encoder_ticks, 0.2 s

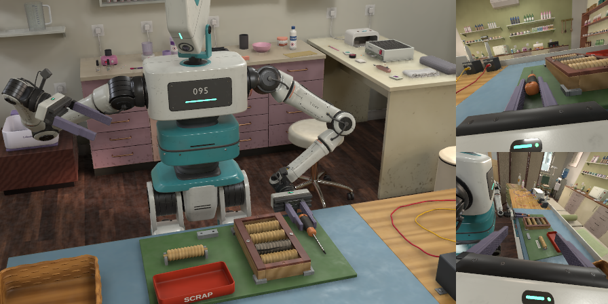R joints -39 57 79 121 -37 93 -49, 265 -317 353, 32 86 -40, 94 -32 7, 128. L joints 22 60 -95 115 -71 -82 -57, 416 269 24, 100 2 -5, 2 -100 0, 33. Torso joints 377. Base. Camera 1748 -248 927, -89 18 -42, 21 98 -3
1606,2696,2946,3429,1627,3102,1485,128,2293,2728,970,3360,1241,1120,1404,33,377,0,0,2048

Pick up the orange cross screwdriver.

1606,2696,2946,3429,1627,3102,1485,128,2293,2728,970,3360,1241,1120,1404,0,377,0,0,2048
